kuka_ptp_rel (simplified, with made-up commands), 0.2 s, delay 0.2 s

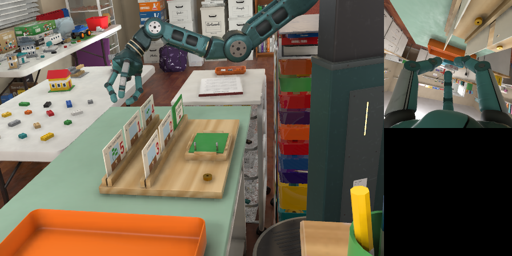R joints -81 49 66 20 -64 -137, 46 657 981, -68 31 -67, -52 -85 13, 29, tips 0 -23 152, 20 12 152, -20 12 152. Torso joints 634. Base. Camera -1093 686 1340, 90 -18 -39, -23 -97 -8

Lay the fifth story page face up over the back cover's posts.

PTP_REL {A1 0.00, A2 -0.04, A3 -0.12, A4 0.02, A5 0.15, A6 -0.06}
GRIP(29.8)
SET_torso({t1 -18.5})
